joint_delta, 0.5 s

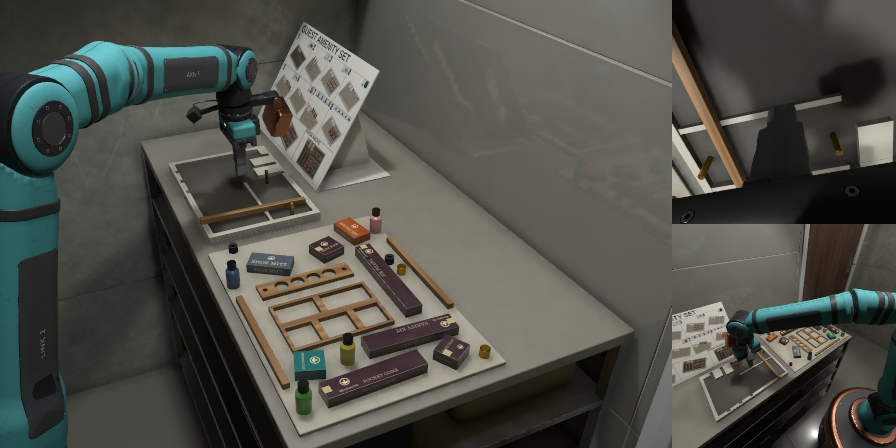R joints -51 12 94 -1 75 45, 506 551 84, 1 -1 -100, -12 99 -1, 0. Camera 311 -718 744, 26 81 -53, 95 -30 1

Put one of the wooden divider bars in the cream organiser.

R522473513503514477524
